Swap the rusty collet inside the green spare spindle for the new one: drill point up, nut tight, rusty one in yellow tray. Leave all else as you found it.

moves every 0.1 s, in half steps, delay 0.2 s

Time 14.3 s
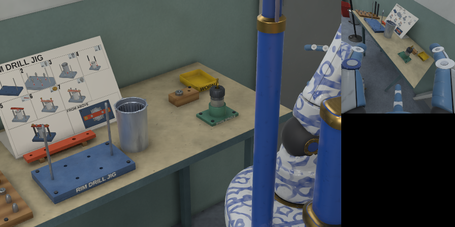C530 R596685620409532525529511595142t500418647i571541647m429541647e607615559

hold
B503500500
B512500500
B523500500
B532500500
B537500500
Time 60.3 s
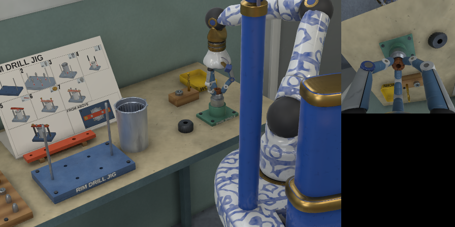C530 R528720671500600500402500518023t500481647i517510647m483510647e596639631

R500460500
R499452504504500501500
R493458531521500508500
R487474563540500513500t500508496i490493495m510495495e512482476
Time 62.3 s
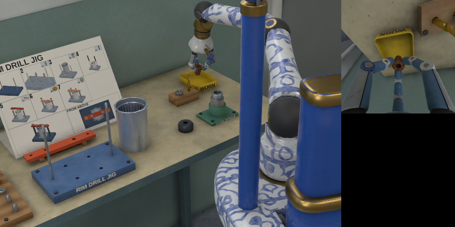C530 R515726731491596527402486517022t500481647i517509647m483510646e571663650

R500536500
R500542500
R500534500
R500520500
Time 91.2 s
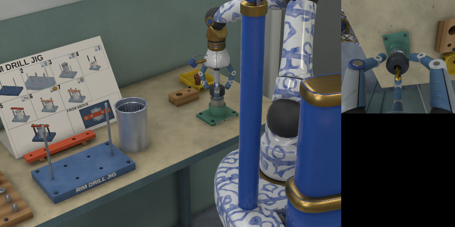C530 R528720672500600501486499599061t500462647i533519647m466519646e585626622

R502500500498386500500
R500502500498386502500
R500502500500386502500e530538525
R500500500500384500500
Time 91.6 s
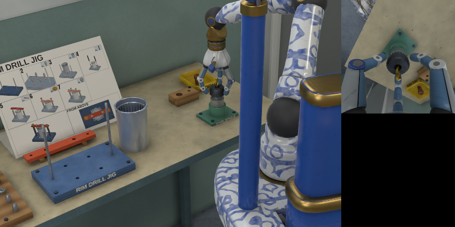C530 R528720672500600500416500554061t500462647i533519647m466519646e592633627

R500500500500384500500e524542524
R498500500500386500500
R500500500500386500500e520542524
R500500500500384500500
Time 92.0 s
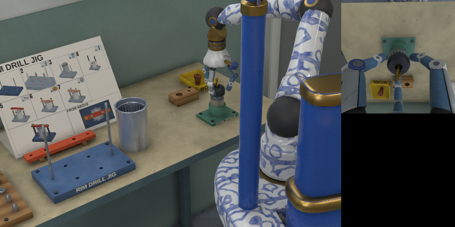C530 R528720672499600500404499471061t500462647i533519647m466519646e598642632

R500500500498384500500e514542523
R500500500500386500500
R500500500500386500500e509538518
R500500500500386500500t500503500i497498500m502499501
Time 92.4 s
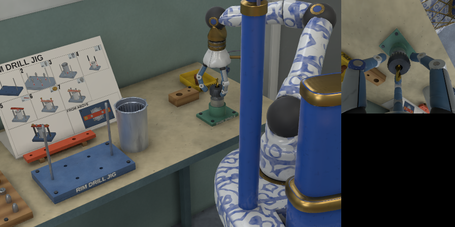C530 R528719672499600500460499408061t500462647i533519647m466519646e602651637

R500500500500396500500t500506500i495497500m504498501e506534515
R500500500500414500500
R500500498500450500500t500506500i495497500m505497500
R500500500500482500500t500506500i495497500m505497500
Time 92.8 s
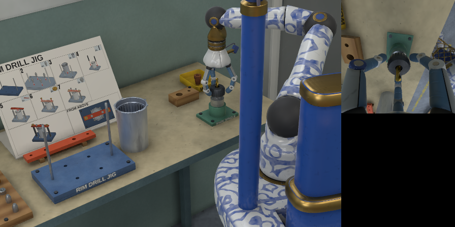C530 R528719672500600500538500407055t500466647i530517647m468518647e603658640

R500500500t500506500i495497500m505497500
Rt500503499i496497499m505497499
R500500500500506500500t500509497i487492495m513492495
R500500500500534500500t500516493i479488490m521488490e498494498
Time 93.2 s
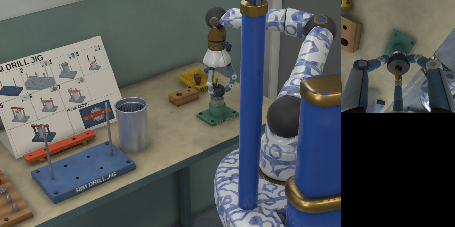C530 R528719672500600500551500414047t500470647i527516648m471517648e603658640

R500500500500568498500t500518492i477487488m523486488
R500500500500592498500m522486489e494472489
R502498500502602500500t500517493i477488489
R502498500502608500500m521486490e495466483
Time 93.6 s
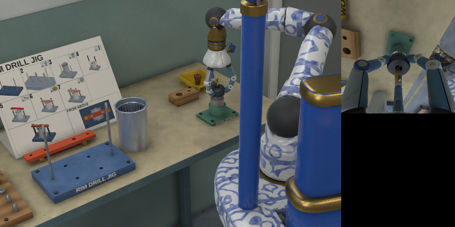C530 R528720672500600500519500402044t500471646i527515647m473516646e602655639

R502498500500610500500
R502498500500610500500
R502498500502610500500e487462480
R500498500502610500500
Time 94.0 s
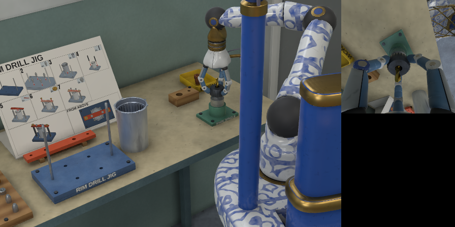C530 R528720672500600500443500418044t500471646i527515646m473516646e600646635

R500498500500610500500
R500498500500610500500e479462478
R500498500500610500500
R500498500500610498500e475464478
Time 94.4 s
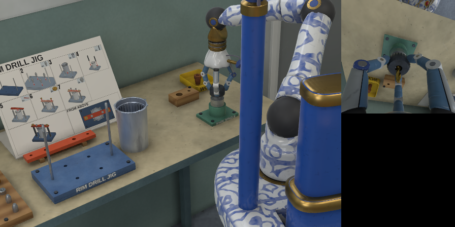C530 R528720671500600500401500486044t500471646i527515646m474516646e596638630

R500498500502610498500
R500498500502610500500
R500498500500610500500i476490489m520486490e469470477
R500498500500610500500
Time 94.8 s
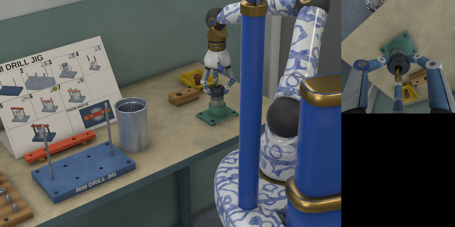C530 R528720671500600500423500563044t500471646i527514646m474516646e590630625

R498498500500610498500e467472478
R498498500500610498500
R500498502500610500500
R500498502502610500500e469480481
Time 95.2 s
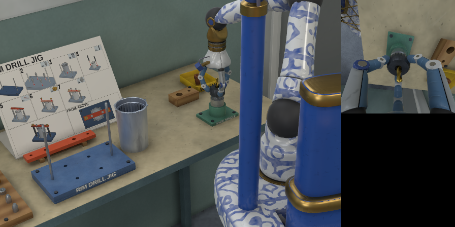C530 R528720671500600500493500600044t500471646i526515646m473516646e583625621

R500498502502610498500
R500498502500610498500
R500498500500606500500e474488486
R500498500502598500500
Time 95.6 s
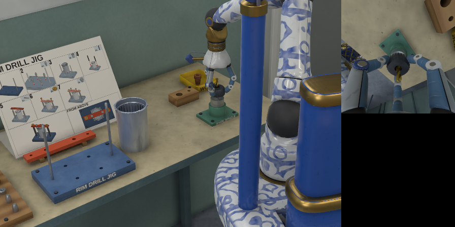C530 R528720671500600500569500573044t500471646i526515646m472515646e576621617

R500498500500582500500
R500498500500548500500i478488490m523487490
hold
R500498500500502498500
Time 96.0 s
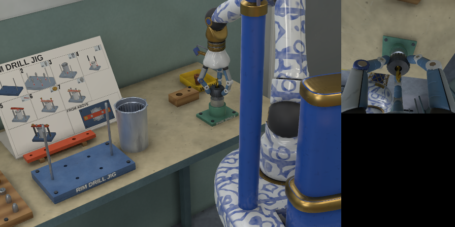C530 R528720672500600500599500515044t500471646i525516646m472515646e572619614

hold
R500498500500500500500
Rt500513495i483491493m518490493
Rt500504498i494497498m506497498
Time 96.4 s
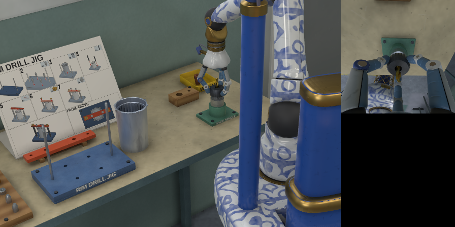C530 R528720672500600500599500512045t500471646i526515646m472516646e572619614

Rt500499500i501500500m499500500
Rt500499500i501501500m499501500
R500498500500494500500t500498500i501501500m499501500
R500498500500466500500t500498500i502501500m499501500
R500500500500432500500t500494500i505502500m496503500e521508510
R502500500500408500500t500494500i506503500m495503500
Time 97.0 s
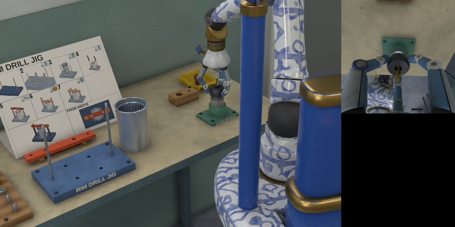C530 R528720672500600500597500522050t500468646i528517646m470517647e572619615

R502500500500396500500t500495500m495503500
R502500498498392500500i502501500m499501500e532516517
R502500498498390500500m501500500
R502500500500392500500e535520520
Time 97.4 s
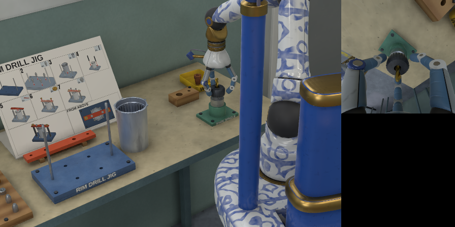C530 R528720672500600500557500582062t500462646i533520646m465520647e578622618

R500500500500392500500
R500500500498390500500
R500500500498390500500e534528526
R500500500498392500500
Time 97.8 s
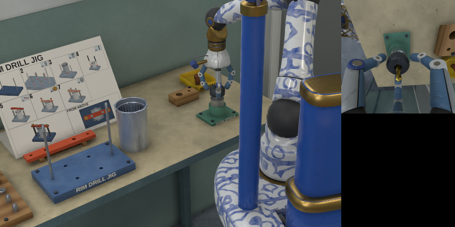C530 R528720672500600500479500598061t500462646i533519646m466520647e585626622

R500502500498392500500
R498502500500390502500e531536523
R500500500500390502500
R502498500498390500500e528540525
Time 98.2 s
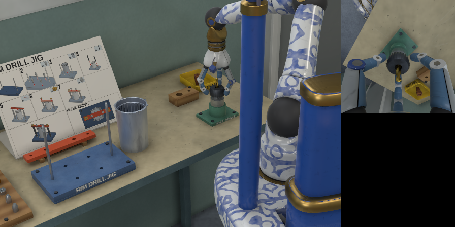C530 R528720672500600500414500551061t500462646i533519646m466520647e592633627

R500500500498392498500
R500502500500392500500
R500500498500390500500e521540522
R500500498500392500500
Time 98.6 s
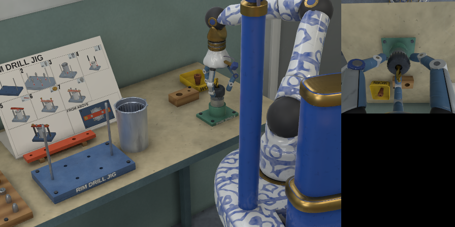C530 R528720672500600500404500472061t500462646i533519646m466520647e597641632

R500500500498390500500
R500500500498390500500e513538520
R498500500500390500500
R500500500500390500500e511538518
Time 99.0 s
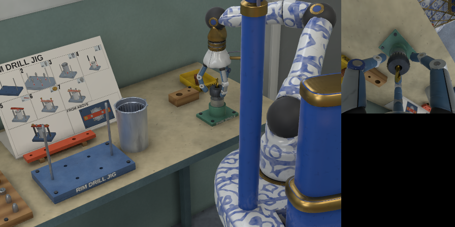C530 R528720671500600499455499411061t500462646i533519646m466520647e601649636

R500500500500392500500t500502500i498499500m502498500
R500500502500402500500t500504500i496498500m504497500
R500500500500418500500t500504500m504497500e504528511
R500500500500452500500t500504500i496497500m505498500
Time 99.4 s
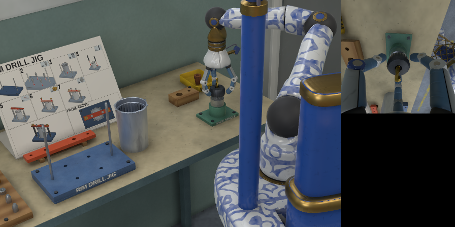C530 R528720672500600500531500405058t500464646i532519646m468518647e603656640

R500500500500484500500t500504500i496497500m505498500
Rt500504500i496498500m502500500
Rt500504500i496498500m500500499
R500500500500506500500t500501500i500501500
